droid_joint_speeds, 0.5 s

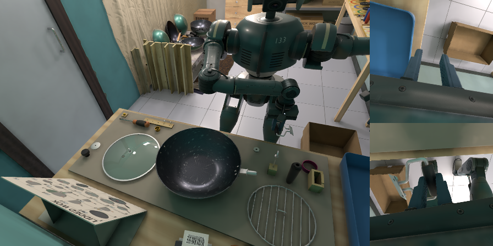R joints 83 -8 -95 95 -97 87 -86, 298 129 79, 0 -1 -100, 18 -98 1, 17. L joints 73 101 -67 124 -83 95 -65, 293 432 179, -1 0 -100, -100 -1 1, 32. Torso joints 350. Base. Camera 1003 59 748, -63 -35 -69, -40 91 -10

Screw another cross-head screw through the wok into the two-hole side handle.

[0.00, 0.00, 0.00, 0.00, 0.00, 0.00, 0.00, 1.00, 0.00, 0.00, 0.00, 0.00, 0.00, 0.00, 0.00, 0.71, 0.000, 0.014, -0.079, 0.000]
